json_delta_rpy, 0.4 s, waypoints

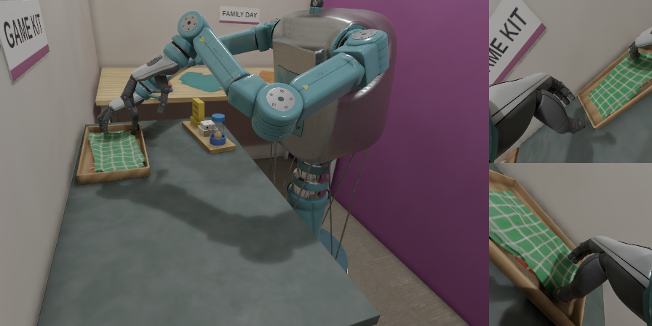R 679 -150 28, 19 0 -98, 97 15 19, 70, tips 15 4 124, 21 89 125, 4 89 125. L 598 95 177, 9 1 -100, -100 -2 -9, 45, tips 15 -16 124, 21 -77 126, 4 -77 125. Base. Camera 637 860 425, -33 -82 -46, -94 34 7

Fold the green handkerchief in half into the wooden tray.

{"right": {"position": {"x": 0.9, "y": -7.4, "z": -2.0}, "rotation": {"roll": 0.0, "pitch": -0.1, "yaw": 0.0}, "grip": 0.73, "thumb": {"thumb_x": 0.8, "thumb_y": -0.1, "thumb_z": 0.0}, "index": {"index_x": 0.0, "index_y": 0.2, "index_z": 0.0}, "middle": {"middle_x": 0.1, "middle_y": 0.2, "middle_z": 0.0}}, "left": {"position": {"x": 0.1, "y": 0.1, "z": -0.3}, "grip": 0.48, "thumb": {"thumb_x": 0.0, "thumb_y": -0.1, "thumb_z": 0.0}, "index": {"index_x": 0.0, "index_y": -0.2, "index_z": 0.0}, "middle": {"middle_x": 0.0, "middle_y": -0.1, "middle_z": -0.6}}, "base": {"forward": 0.0, "left": 0.2, "turn_left": 0.0}}
